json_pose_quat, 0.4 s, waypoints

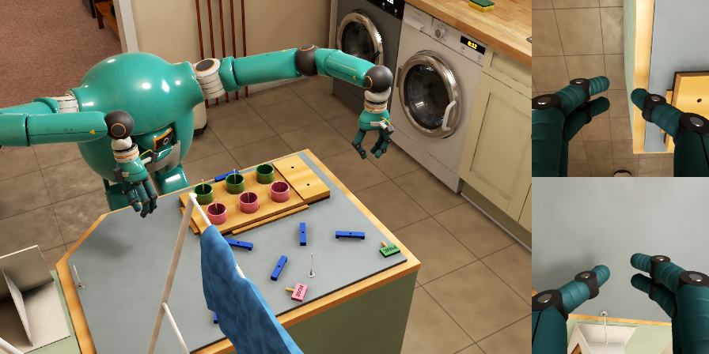R 483 -123 146, 21 2 -98, 89 42 20, 20, tips 0 -19 146, 12 18 147, -12 18 147. L 566 527 155, 1 -1 -100, -8 -100 1, 21, tips 0 19 145, 12 -19 147, -12 -18 146. Base. Camera 1627 -313 1120, -71 34 -62, 45 89 -2
{"right": {"position": [0.483, -0.123, 0.146], "rotation": [0.082, 0.537, 0.837, 0.066], "gripper": 0.020, "thumb": [0.000, -0.019, 0.146], "index": [0.012, 0.018, 0.147], "middle": [-0.012, 0.018, 0.147]}, "left": {"position": [0.566, 0.527, 0.155], "rotation": [0.003, 0.999, -0.038, 0.004], "gripper": 0.021, "thumb": [0.000, 0.019, 0.145], "index": [0.012, -0.019, 0.147], "middle": [-0.012, -0.018, 0.146]}, "base": [0.000, 0.000, 0.000]}

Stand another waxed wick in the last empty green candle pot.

{"right": {"position": [0.526, -0.269, 0.139], "rotation": [0.100, 0.663, 0.739, 0.058]}}
